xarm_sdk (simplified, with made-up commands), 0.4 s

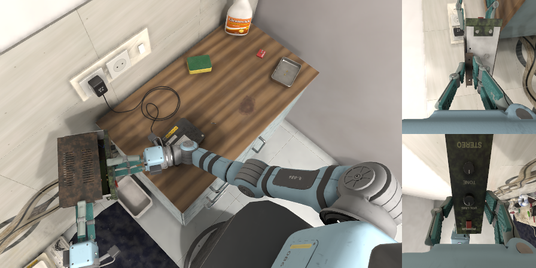R 570 -5 139, 64 76 8, 4 7 -100, 65. L 539 136 177, 76 -65 -9, -2 12 -99, 15. Camera 247 53 952, 20 -34 -92, -80 -59 4
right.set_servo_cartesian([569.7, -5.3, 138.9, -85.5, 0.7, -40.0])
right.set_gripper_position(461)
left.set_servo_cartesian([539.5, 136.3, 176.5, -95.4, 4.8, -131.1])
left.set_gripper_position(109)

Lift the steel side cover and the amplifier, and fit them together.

right.set_servo_cartesian([567.4, -5.1, 142.7, -84.2, 0.3, -40.0])
right.set_gripper_position(394)
left.set_servo_cartesian([533.7, 130.2, 177.2, -95.4, 4.8, -131.2])
left.set_gripper_position(0)
